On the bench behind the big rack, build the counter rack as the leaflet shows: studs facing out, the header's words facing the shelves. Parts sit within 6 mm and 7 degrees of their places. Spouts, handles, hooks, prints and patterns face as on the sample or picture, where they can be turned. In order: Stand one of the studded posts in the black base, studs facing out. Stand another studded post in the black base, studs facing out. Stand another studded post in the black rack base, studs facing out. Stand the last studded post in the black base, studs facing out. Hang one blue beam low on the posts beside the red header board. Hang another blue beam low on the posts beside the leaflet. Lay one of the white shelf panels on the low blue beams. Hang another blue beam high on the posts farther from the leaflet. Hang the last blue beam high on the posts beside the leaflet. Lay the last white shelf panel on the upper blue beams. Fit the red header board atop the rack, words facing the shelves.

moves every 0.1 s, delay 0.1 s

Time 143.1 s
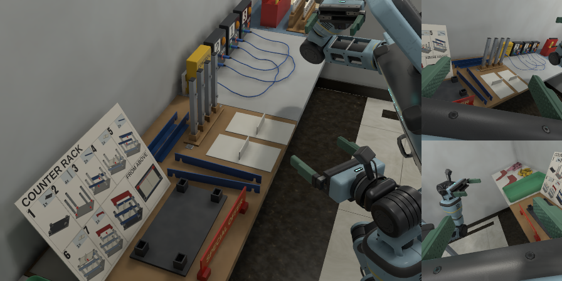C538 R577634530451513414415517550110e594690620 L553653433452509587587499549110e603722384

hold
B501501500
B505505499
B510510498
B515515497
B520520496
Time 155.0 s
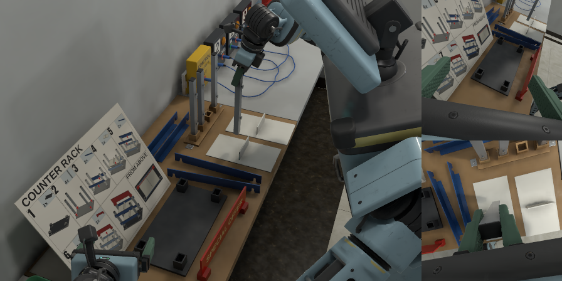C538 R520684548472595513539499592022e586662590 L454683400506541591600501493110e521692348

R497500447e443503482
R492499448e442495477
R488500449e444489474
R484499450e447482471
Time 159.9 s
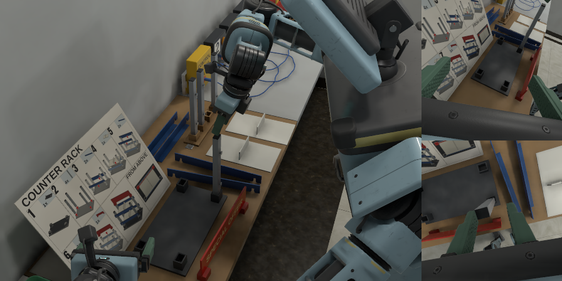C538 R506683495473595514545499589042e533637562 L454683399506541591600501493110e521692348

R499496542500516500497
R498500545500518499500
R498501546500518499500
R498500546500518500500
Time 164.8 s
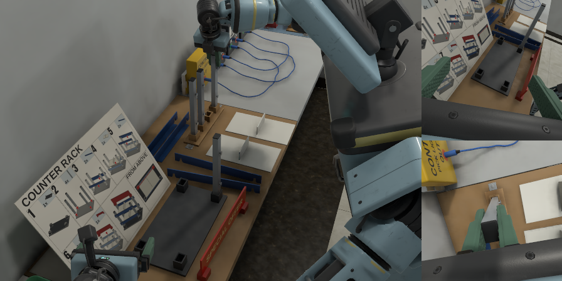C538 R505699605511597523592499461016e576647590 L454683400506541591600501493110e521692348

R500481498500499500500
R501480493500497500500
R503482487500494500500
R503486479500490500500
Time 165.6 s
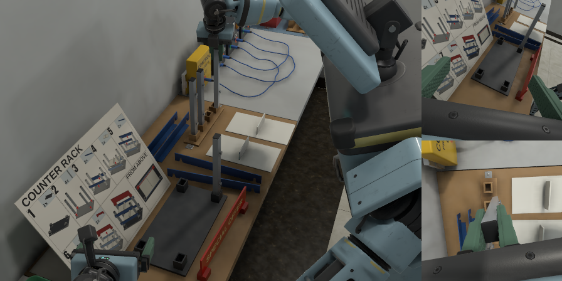C538 R507687592505597526598499482016e579644590 L454683400506541591600501493110e521693348

R503499463499482500500
R502499463500482500500
R500499463500481500500
R499499463500481500500e493495498
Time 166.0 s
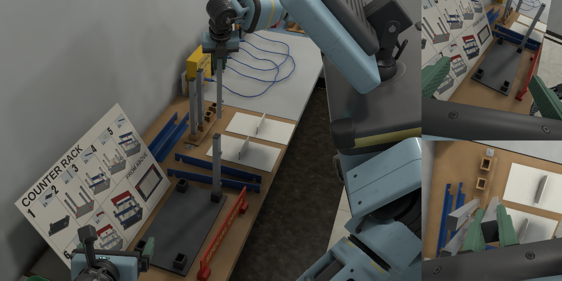C538 R508687576498597526599499511016e579644591 L454683400506541591600501493110e521693348

R499499463500481499500
R499499463499482500500
R498500463499482500500
R497499464500481500500
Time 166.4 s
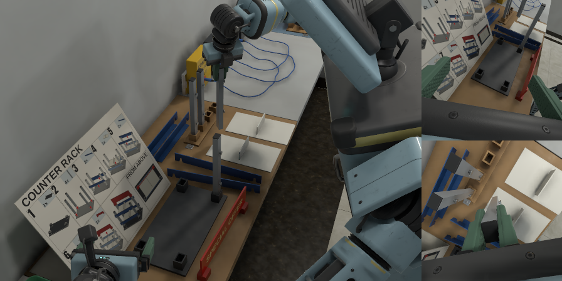C538 R507687559491597524592499539016e575643589 L454683400506541591600501493110e521692348

R496499464500481500500
R495499464500482500500
R494499464500482500500
R494499465500482500500e480496491
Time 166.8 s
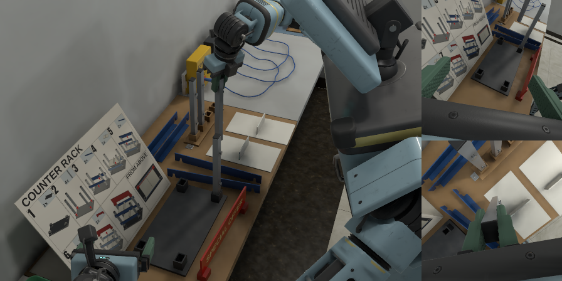C538 R506686543484597520577499563016e567643587 L454683400506541591600501493110e521692348

R493499465499481500500e480495490
R492499465499481500500
R492499465500481500500
R491498465500481500500
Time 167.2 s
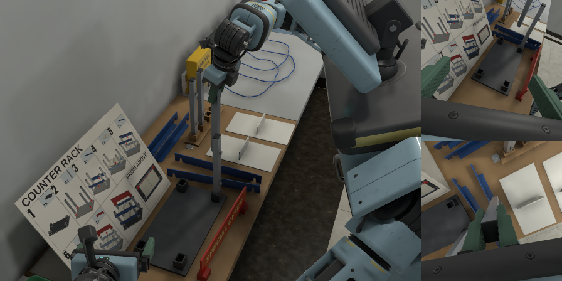C538 R502686528479597515556500583016e558641582 L454683400506541591600501493110e521692348

R490499465500482500500
R490499466500482500500
R489499466500481500500
R488499466499482500500e479495481
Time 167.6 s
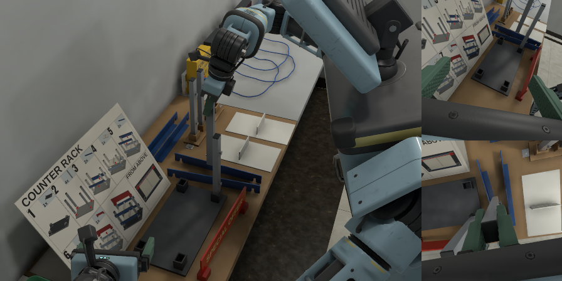C538 R498686513476597509531499595016e547641575 L454683400506541591600501493110e521692348

R487499466499482500500
R487498467500481500500
R486499467500481501500
R485499466500481501500
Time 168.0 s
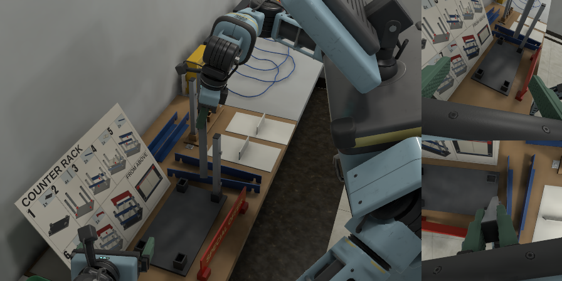C538 R492686498475597501503500600016e538640567 L454683400506541591600501493110e521692348

R485499467500482500500
R484499468499482500500
R483499468499481500500
R482498468500481500500
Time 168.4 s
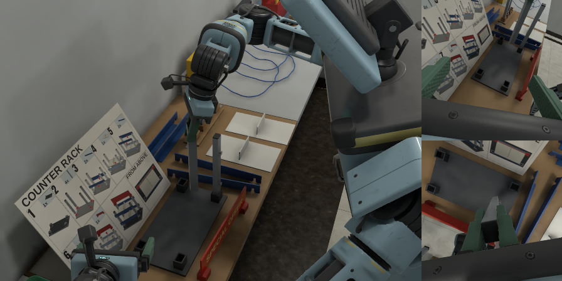C538 R485685483476597493474500597016e529641556 L454683400506541591600501493110e521692348

R482498468500482501500
R481499468500482501500
R480499469500481500500
R480499469499481500500
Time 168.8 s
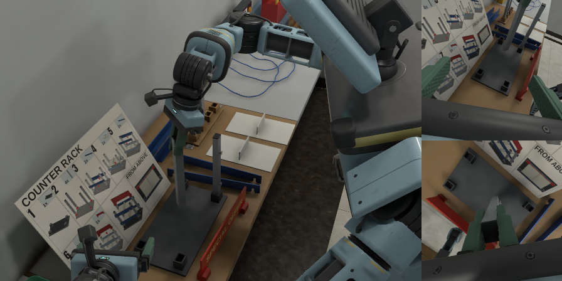C538 R477685469478597487448500585016e522641544 L454683400506541591600501493110e521692348

R479499470499482501500
R478499470500482501500
R478499470500481500500
R477500470500481500500
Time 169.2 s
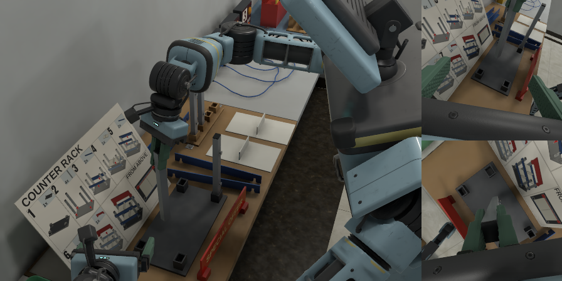C538 R467685456483597481426501567016e517642530 L454683400506541591600501493110e521692348

R477501472500482501500
R480502477500485501500
R484504482500489501500
R489506488500493501500
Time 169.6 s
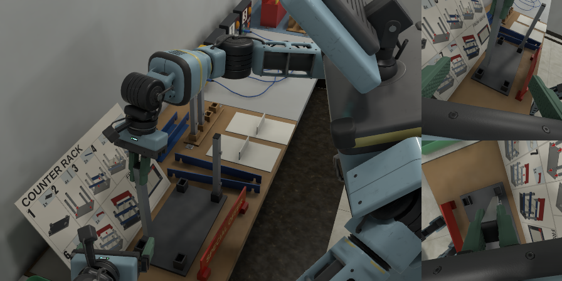C538 R457685443489597477411501545016e515643512 L454683400506541591600501493110e521692348

R494506494500496500500
R498503498500498500500
hold
hold
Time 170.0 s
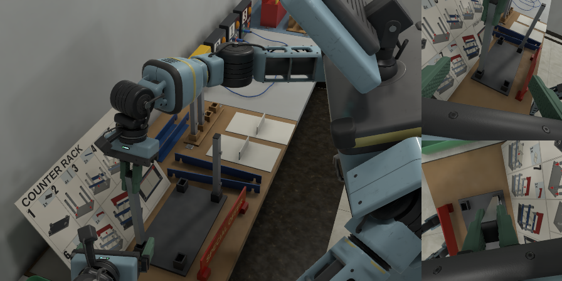C538 R454688440491597476408501538016e515643506 L454683400506541591600501493110e521692348

hold
R501501502499500501500
R501502503
R500504503
